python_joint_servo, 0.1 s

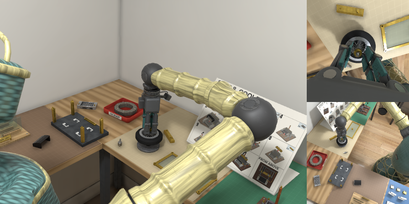R joints 126 44 59 103 114 81 -62, 732 -213 96, 0 0 -100, -92 -39 0, 37. Torso joints 422. Camera -397 -453 820, 87 18 -47, 23 -97 6
arm.servo_j([2.202, 0.765, 1.036, 1.800, 1.985, 1.412, -1.090])
arm.gripper.move(0.037)
torso.move(0.422)

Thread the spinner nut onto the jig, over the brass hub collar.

arm.servo_j([2.208, 0.764, 1.039, 1.798, 1.991, 1.419, -1.090])
